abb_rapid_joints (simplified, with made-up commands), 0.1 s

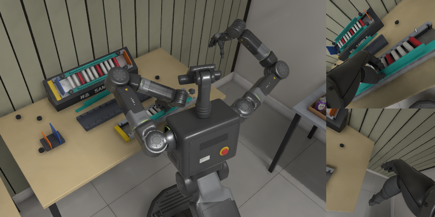R joints 120 71 -71 105 -94 95 -147, 474 -368 267, 0 0 -100, 100 0 0, 96, tips 15 -12 123, 21 106 124, 4 106 125, -13 107 122, -28 104 102. L joints 123 10 -101 136 73 -98 135, 349 13 78, 8 1 -100, -98 -19 -8, 1, tips 14 -39 125, 24 -55 126, 6 -54 126, -10 -43 56, -22 -42 51. Torso joints 185. Base. Camera -657 584 1260, 61 -34 -71, -46 -89 3
T_ROB_R: MoveAbsJ [119.7,71.0,-71.1,104.6,-94.2,94.6,-147.4], v10, fine, tool0;
T_ROB_R: g_MoveTo 96.0;
T_ROB_R: Set_thumb [15.0,-12.0,123.1];
T_ROB_R: Set_index [21.1,105.6,124.2];
T_ROB_R: Set_middle [4.0,106.3,125.3];
T_ROB_R: Set_ring [-12.5,106.7,121.6];
T_ROB_R: Set_little [-28.1,104.4,102.2];
T_ROB_L: MoveAbsJ [123.4,10.4,-100.7,135.5,72.8,-98.2,135.2], v10, fine, tool0;
T_ROB_L: g_MoveTo 0.7;
T_ROB_L: Set_thumb [14.4,-39.0,124.9];
T_ROB_L: Set_index [23.9,-54.9,125.5];
T_ROB_L: Set_middle [6.3,-54.5,126.0];
T_ROB_L: Set_ring [-10.3,-43.0,55.9];
T_ROB_L: Set_little [-22.0,-41.7,50.5];
Set_torso [185.5];
Set_base [0.0,0.0,0.0];

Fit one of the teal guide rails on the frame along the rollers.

T_ROB_R: Set_thumb [14.9,-12.0,123.1];
T_ROB_L: MoveAbsJ [122.6,9.9,-102.0,135.6,71.3,-97.9,136.0], v60, fine, tool0;
T_ROB_L: g_MoveTo 0.0;
T_ROB_L: Set_thumb [14.7,-56.9,117.9];
T_ROB_L: Set_index [21.5,-46.3,122.2];
T_ROB_L: Set_middle [6.0,-44.9,121.6];
T_ROB_L: Set_ring [-10.7,-42.5,55.7];
T_ROB_L: Set_little [-21.3,-40.9,50.9];
Set_base [-0.1,0.1,0.0];
